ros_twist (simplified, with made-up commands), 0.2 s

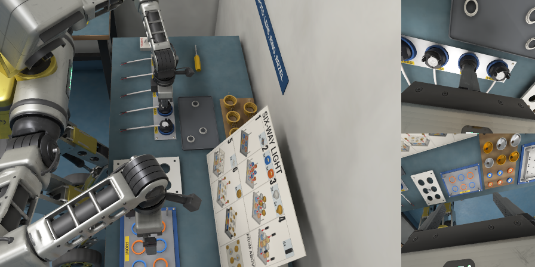R 300 -390 310, 0 0 -100, 0 -100 0, 110. L 361 140 46, 0 0 -100, -1 -100 0, 0. Base. Camera 318 -680 1081, 12 55 -83, 99 -11 7

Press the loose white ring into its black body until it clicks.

right_twist: {linear: {x: 0.000, y: 0.000, z: 0.000}, angular: {x: 0.00, y: 0.00, z: 0.00}}
right_gripper: {position: 0.110}
left_twist: {linear: {x: 0.042, y: -0.080, z: 0.129}, angular: {x: 0.00, y: 0.00, z: 0.00}}
left_gripper: {position: 0.000}
cmd_vel: {linear: {x: 0.000, y: 0.000}, angular: {z: 0.00}}
